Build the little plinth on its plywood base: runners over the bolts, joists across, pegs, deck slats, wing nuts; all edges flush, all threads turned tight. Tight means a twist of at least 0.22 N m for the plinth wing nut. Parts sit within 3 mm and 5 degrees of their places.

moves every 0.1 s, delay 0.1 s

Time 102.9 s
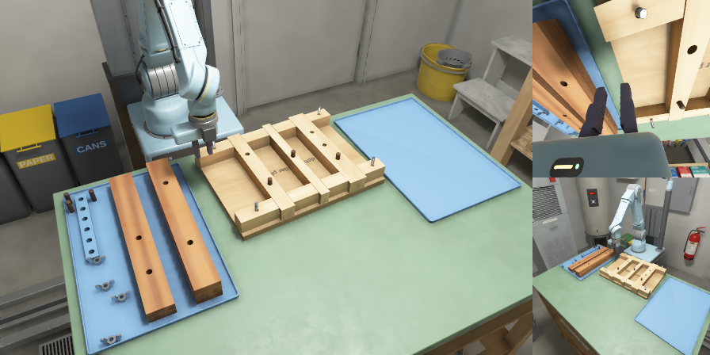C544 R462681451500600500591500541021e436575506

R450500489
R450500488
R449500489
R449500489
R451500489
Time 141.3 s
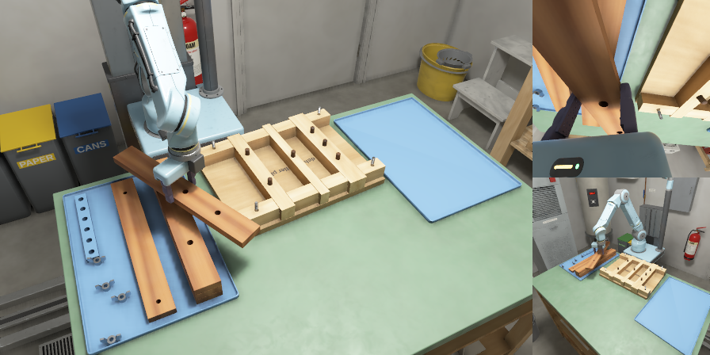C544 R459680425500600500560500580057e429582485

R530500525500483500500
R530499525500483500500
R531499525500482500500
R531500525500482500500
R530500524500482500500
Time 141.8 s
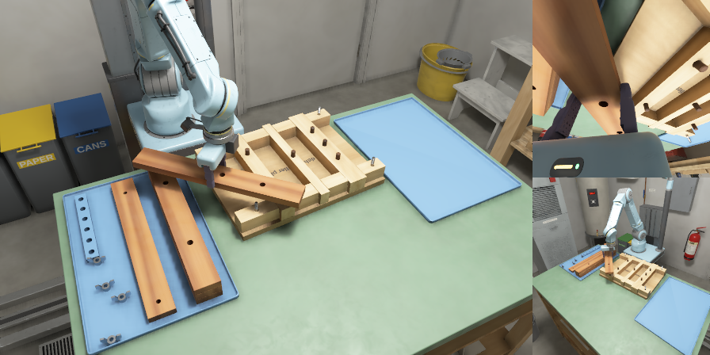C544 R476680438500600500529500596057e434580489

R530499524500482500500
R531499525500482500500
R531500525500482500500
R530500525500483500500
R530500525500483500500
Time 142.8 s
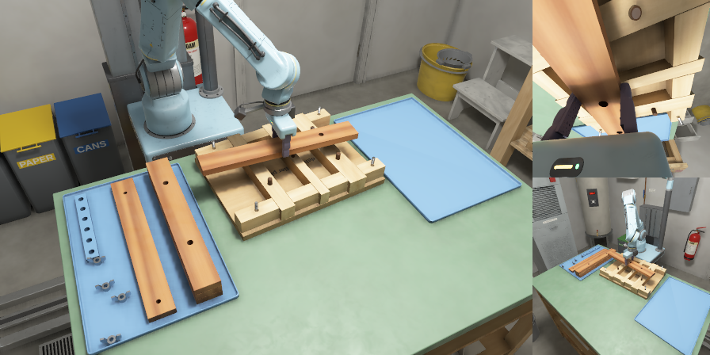C544 R509681465500600500463500593057e448582491

R506513505500497500500
R501509501
hold
hold
hold
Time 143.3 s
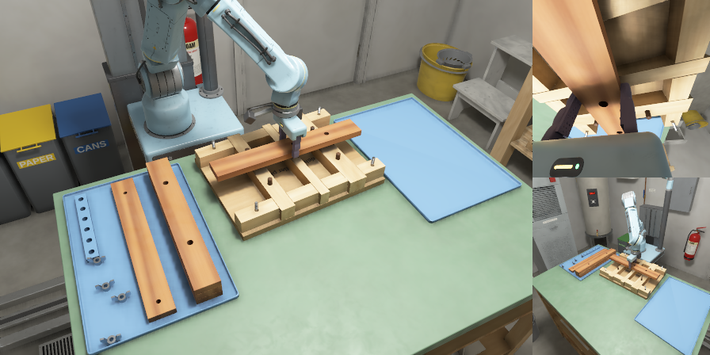C544 R513685468499600500456500590057e451584489

R500501500499498499500
R500502500499497499500
R500502500
R500502500
R500503500
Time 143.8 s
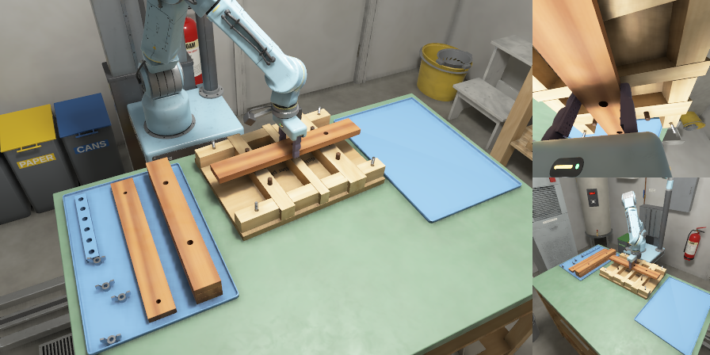C544 R513686468500600499454501589057e451584488

R500504500
R500505500
R500504500
R500502500
hold
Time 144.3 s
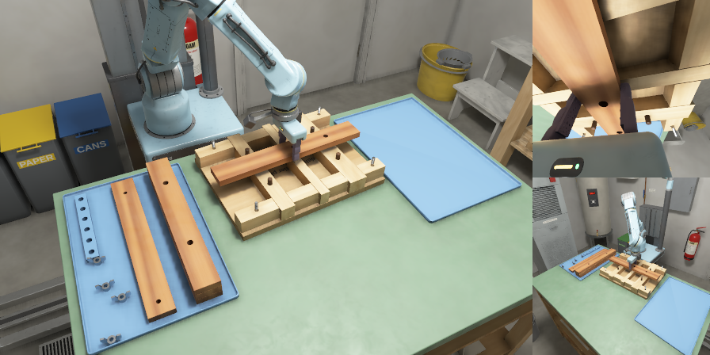C544 R513688468500600499454501589057e452585487

hold
R500502500
R500505500
R500507500
R499507500500500500510
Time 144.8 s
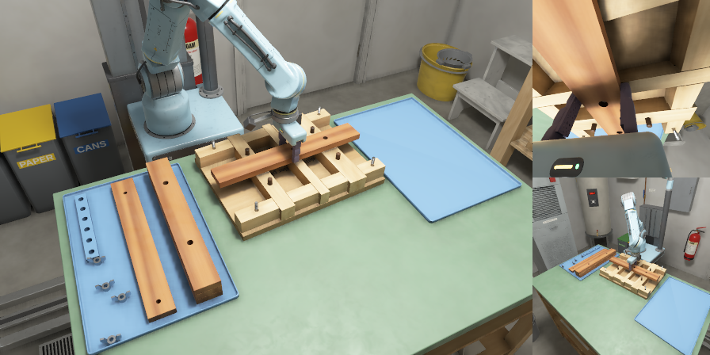C544 R513689468500600499454501589057e453586487

hold
R500501500
hold
hold
R499500501
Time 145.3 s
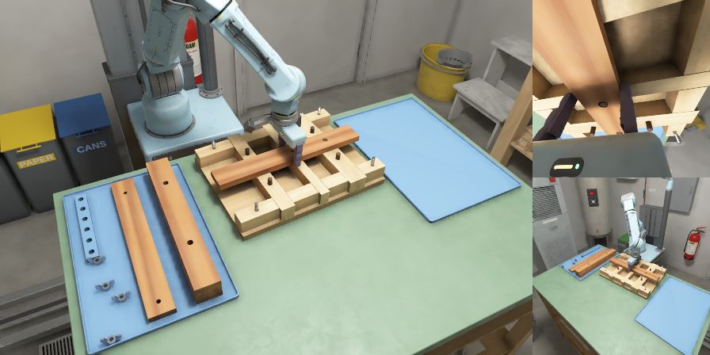C544 R513691468500600499454501589068e454586486

R499498503
R499491502
R499483500
R495477496500503500500
R489476491501507500500
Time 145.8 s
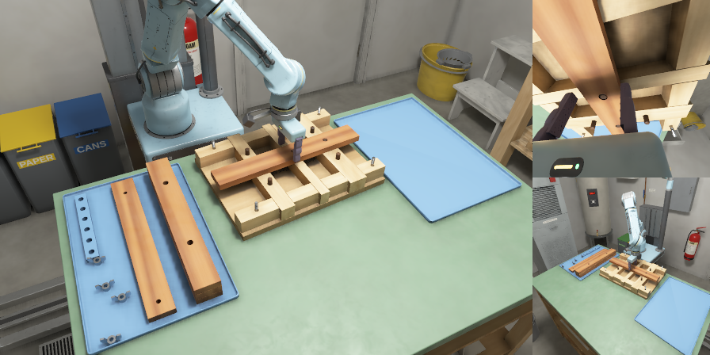C544 R512686469500600499454501589068e452585488

R481484484501511500500
R475495479500515500500
R471500476500518500500
R469500475500519500500
R469500474500519500500
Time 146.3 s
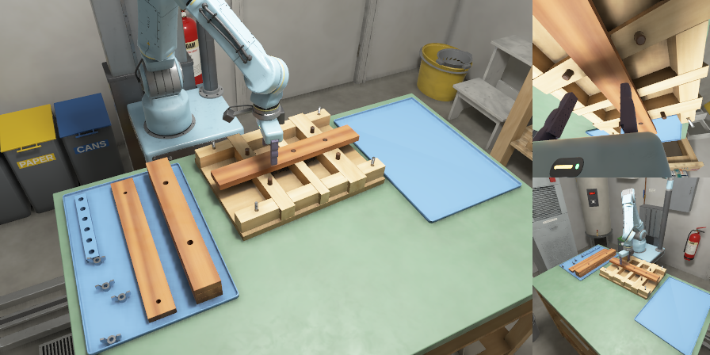C544 R500681458500600500479500598068e444581491

R470500475500518500500
R469500474500518501500
R469500474500518501500e487501495
R469500474500519500500
R469500474500519500500
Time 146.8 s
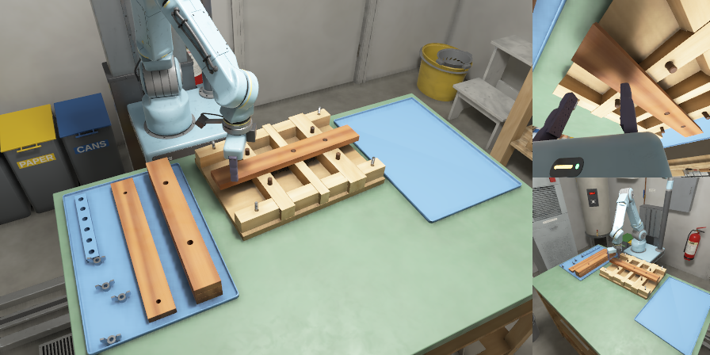C544 R483681444500600500515500599068e437580490

R470500475500518500500
R470501475500518500500
R469500475500519500500
R469500474500519500500
R469500474500518500500
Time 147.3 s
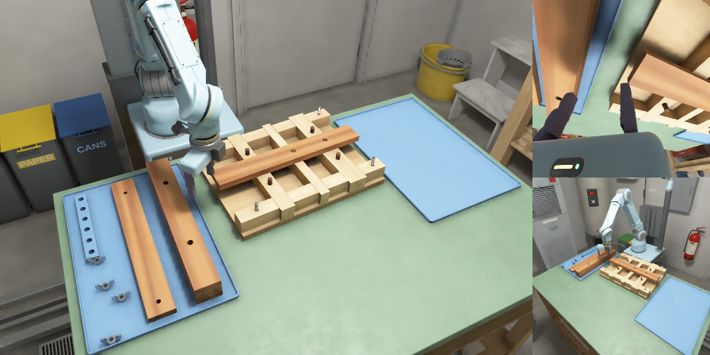C544 R466681430500600500549500587068e431581487

R469500474500518500500
R470500475500519500500
R469500474500519501500
R469500474500519501500
R469501475500518500500
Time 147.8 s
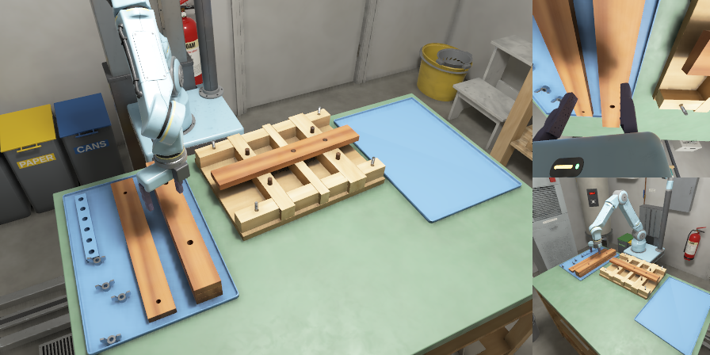C544 R450681418500600500574500568068e427584481

R471507476500517500500
R475515479500516500500
R482525485499511500500
R489531491499506500500
R496528496500503500500
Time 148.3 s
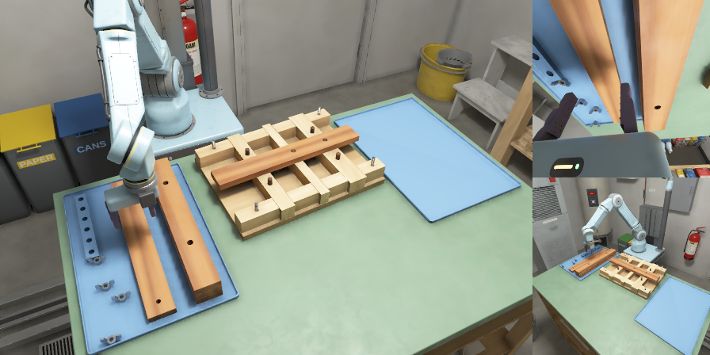C544 R435689406500600500591500542068e423590472

R500521499
R501511501
hold
R500500500
hold
R500501500
R500505500
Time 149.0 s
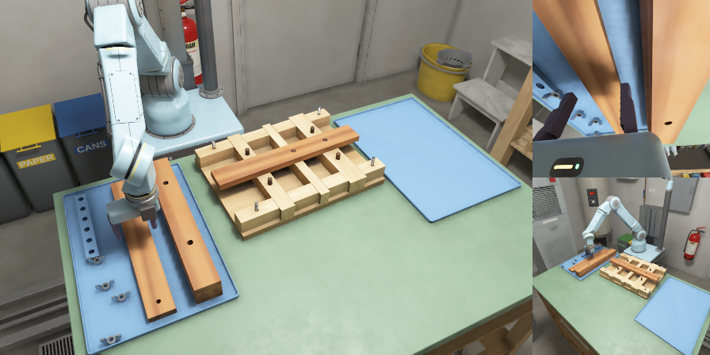C544 R435696405500600500591500541068e423593467

R500510500
R500515500
R499517500
R498514499
R497509498
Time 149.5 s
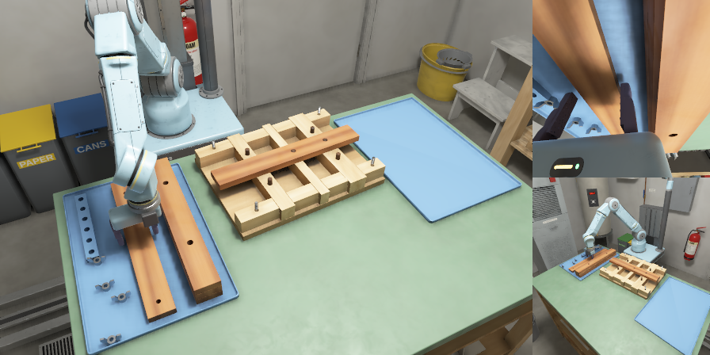C544 R435702405500600500591500541068e423596464

R497504499
hold
hold
R500500500500500500460
R500500500500500500460
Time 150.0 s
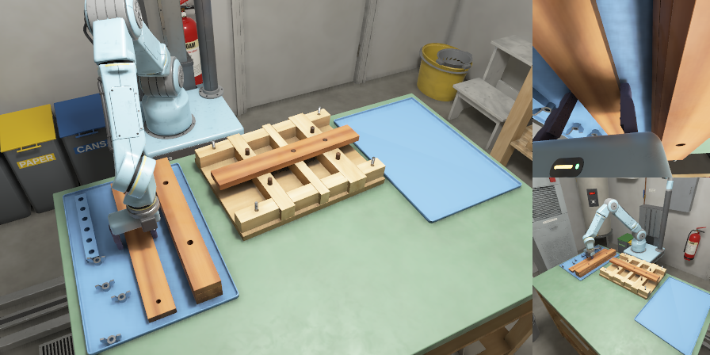C544 R434705405500600500591500541068e423597463

R500500500500500500460
R500500500500500500460
R500500500500500500490
R500500500500500500490
R500499500500500500490
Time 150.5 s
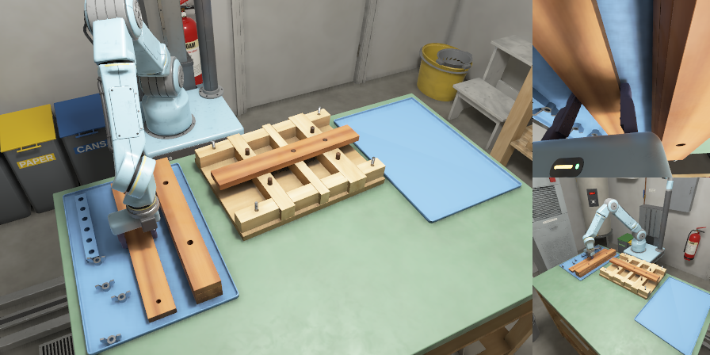C544 R434705405500600500591500541057e423597463

R500492500
R501482500
R501467500
R502456501500499501500
R509453504500495501500
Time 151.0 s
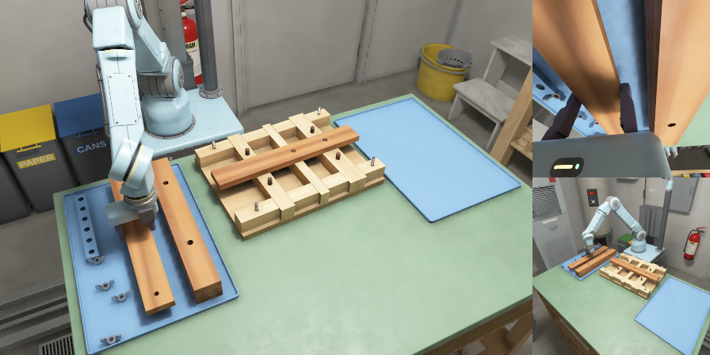C544 R434697405500600500591500541057e423594467

R520459507500490500500
R529474511500485500500
R534489513500483500500
R536498513500483500500
R537500514500482500500
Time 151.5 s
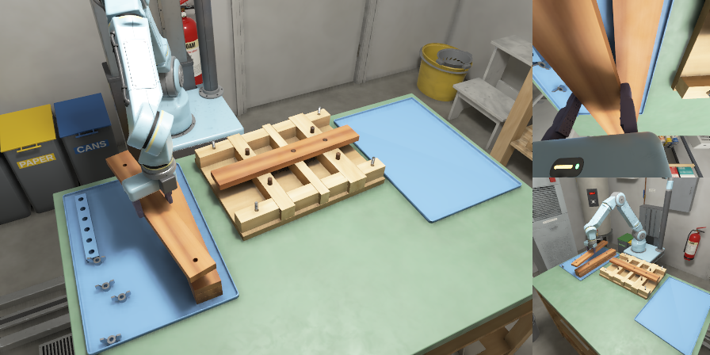C544 R448680410500600500579500561057e426587477

R537500515500482500500e508499502
R537499514500482500500
R537499514500482500500
R536500514500483500500
R536500514500482500500
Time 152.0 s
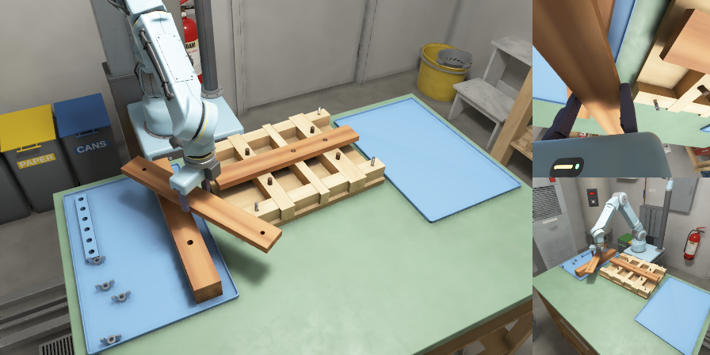C544 R468680417500600500554500584057e432586478

R537500514500482499500
R537499514500482499500
R536499513499483500500
R536499513499483500500
R537500514500482500500
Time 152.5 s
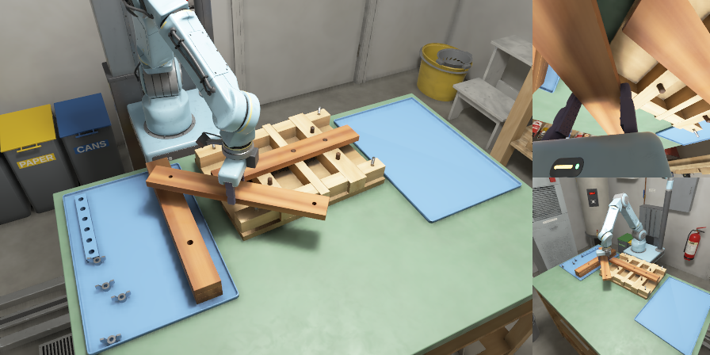C544 R488680425500600500522500598057e439588477

R536500514500482500500
R537500514500482500500
R537499514500482500500
R536499514500482500500
R536499514500483499500
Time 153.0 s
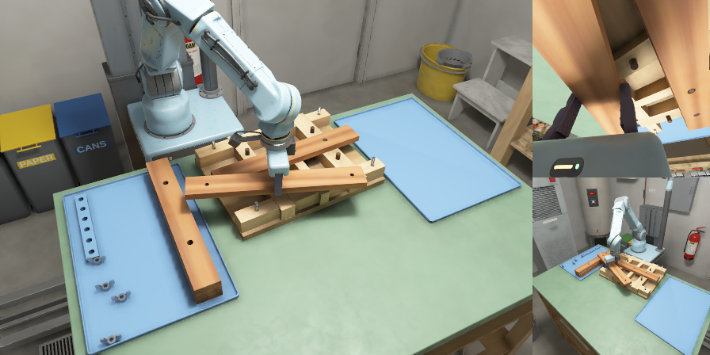C544 R508680432500600500488500599057e448591475

R537500514499483499500
R533500512499484500500
R530500512500485500500
R520504508500490500500
R511508504500495500500
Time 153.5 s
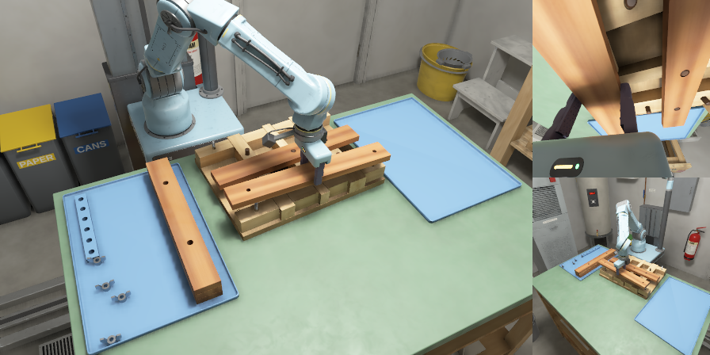C544 R525680439500600500460500592057e459596474

R504506501
hold
hold
R500501499500498500500
R499502499500497500500
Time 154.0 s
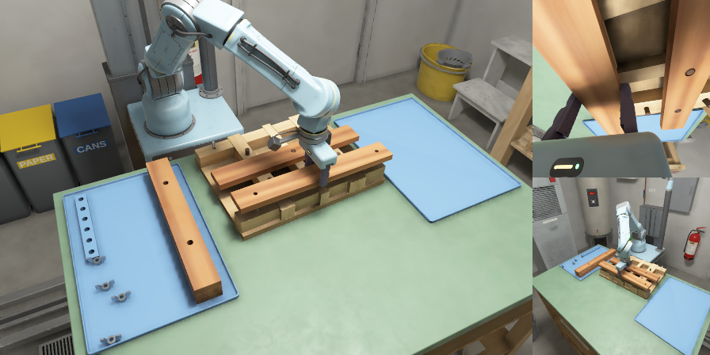C544 R528683440500600500456500590057e461598473

R499502499
R500502500
R500503500
R500504500
R500504500
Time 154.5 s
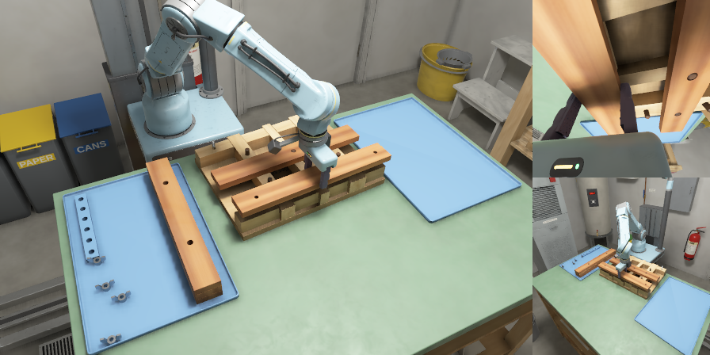C544 R528685439500600500454500589057e461599472

R500505500
hold
hold
hold
R500505500
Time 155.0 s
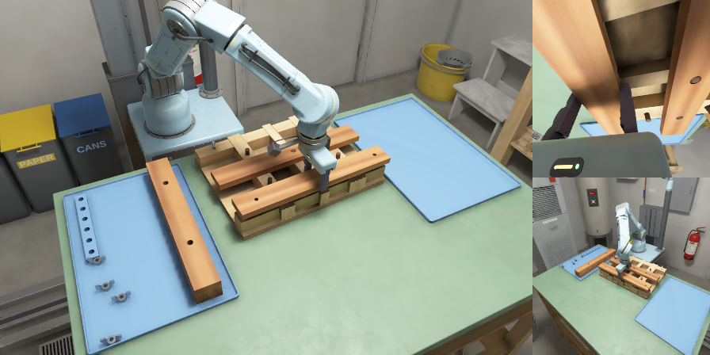C544 R528686439500600500454500589057e461600472

R500511500
R500512500
R500509501500500500510
R500506501
hold
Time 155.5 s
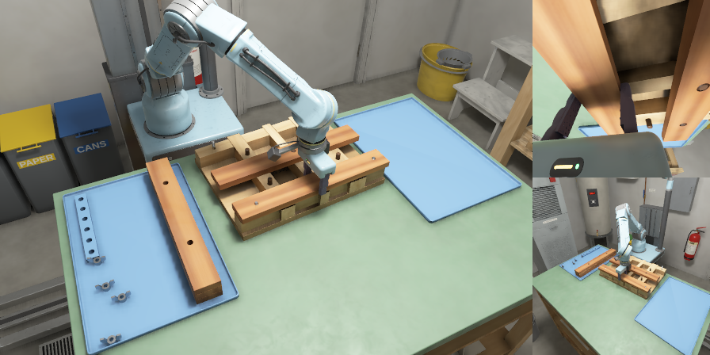C544 R528691440500600500454500589061e462601471

hold
hold
R499500501
R498498502
R499491502
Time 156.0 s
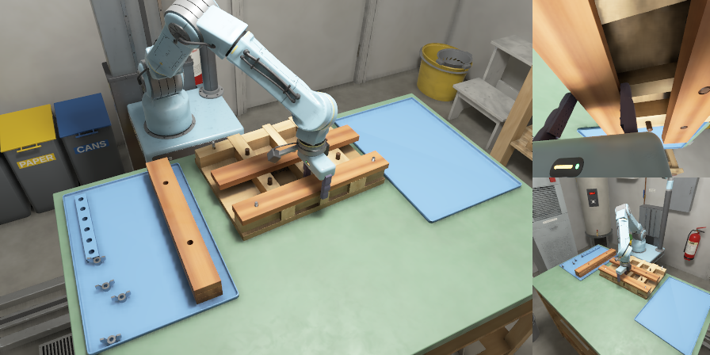C544 R527691440500600500454500589067e462601470

R499483500
R495477498500503500500
R489475496500507500500
R482484493500512500500
R476495491500516500500e483491502
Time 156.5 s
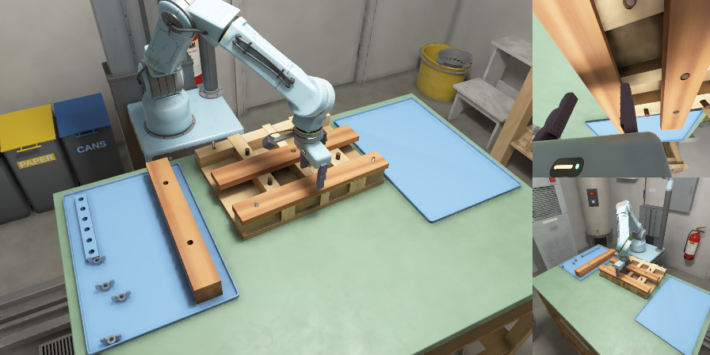C544 R524681439500600500461500592067e459597474

R473500490500518500500
R472500490500519500500
R472500490500519500500
R473500490500518500500
R473500490500519500500
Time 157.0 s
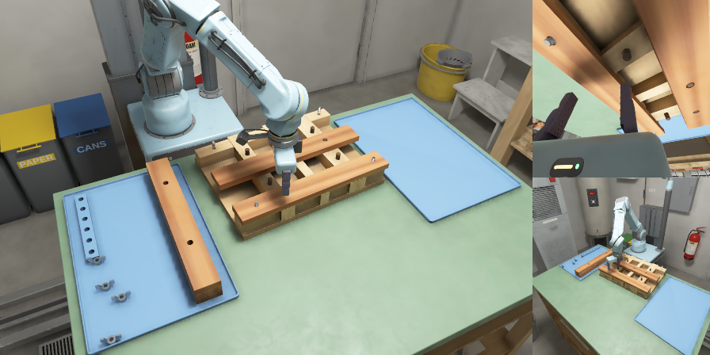C544 R510681434500600500491500600067e450592476

R472500490500519500500
R472500490500518500500
R473500490500518500500
R473500490501518500500
R472500489500519500500
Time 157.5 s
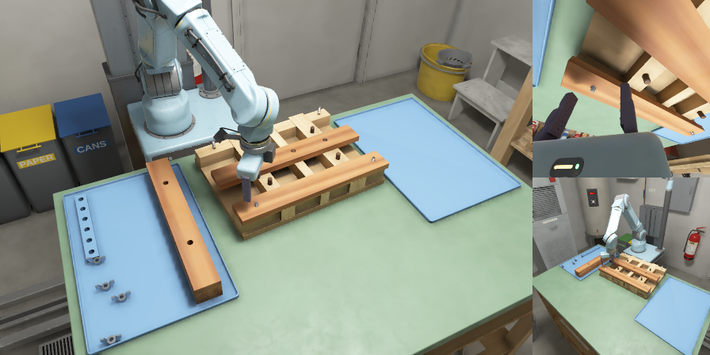C544 R494681428500600500530500595067e444588478

R472500490500519500500
R473500491500518500500
R472500490500518501500
R472500489500519501500
R472500489500519500500
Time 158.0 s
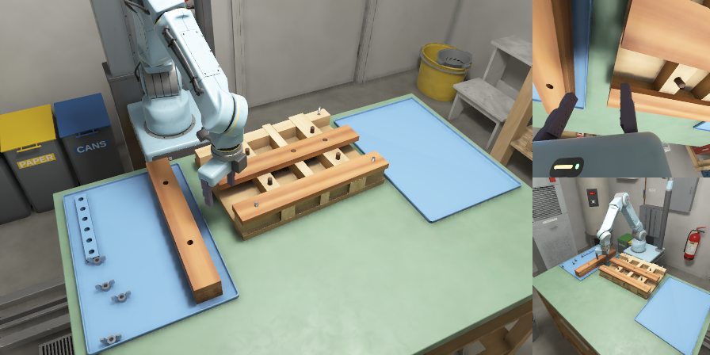C544 R480681423500600500558500581067e439586479

R472500490500519500500
R472500490500519500500
R473500490500518500500
R474504490500517500500
R476509491500516500500
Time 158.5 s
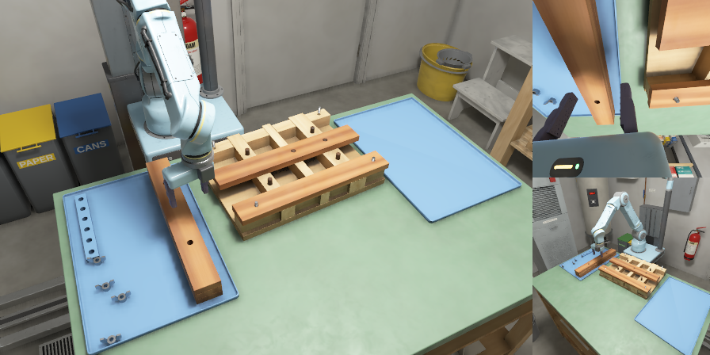C544 R463681417500600500585500552067e434585480

R485515495500510500500
R494517498500504500500
R499511499500501500500
hold
R500500500
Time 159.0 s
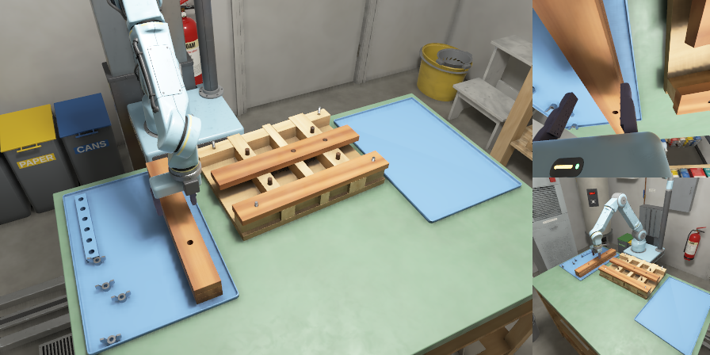C544 R458687415500600500591500541067e433587476

hold
R500502500
R500508500
R500514500
R498515499
R497512499
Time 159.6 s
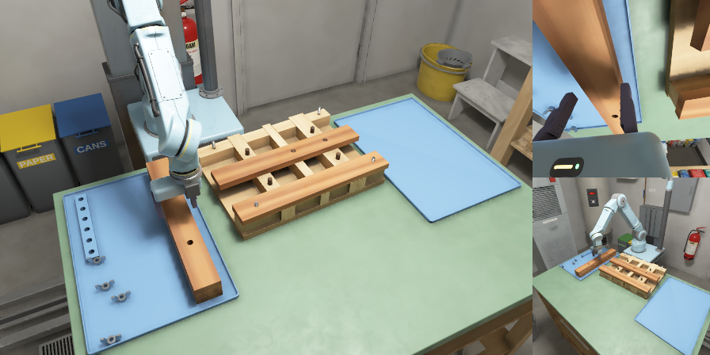C544 R458691415500600500591500541067e433589475

R497507499
hold
hold
R500500500500500500460
R500500500500500500460
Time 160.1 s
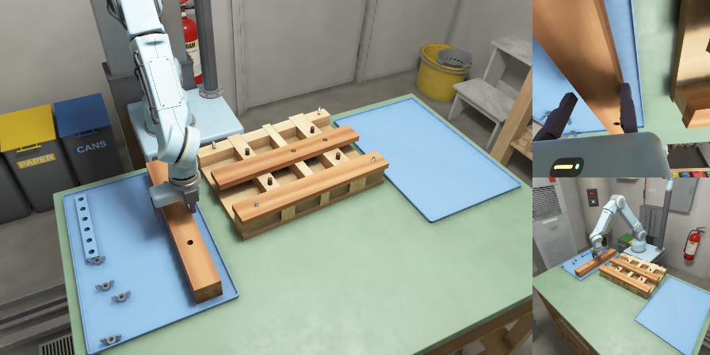C544 R457694415500600500591500541067e433590473

R500500500500500500460
R500500500500500500490
R500500500500500500490
R500500500500500500490
R500499500
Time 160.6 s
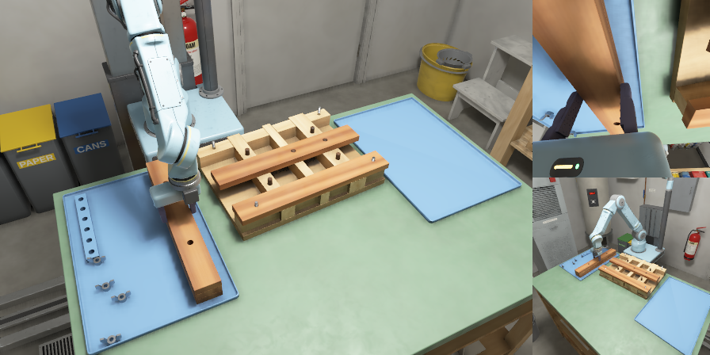C544 R457694415500600500591500541057e433590473

R500492500
R500482500
R501470501
R503464501500502500500
R510471504500506500500
